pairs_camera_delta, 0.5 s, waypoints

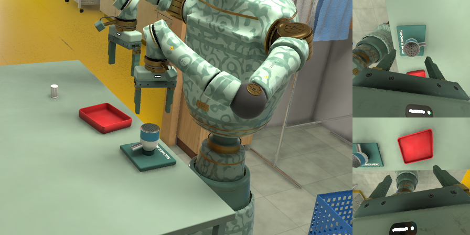R -170 -163 1501, -11 90 42, -67 -38 64, 110. L -66 -25 1339, -10 90 43, -96 3 -28, 77. Camera 722, 11 -90 -43

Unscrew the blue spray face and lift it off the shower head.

R: position x=+0 y=+0 z=+0 | L: position x=-1 y=+6 z=+4 rotation rx=-0.3 ry=+2.5 rz=+1.2
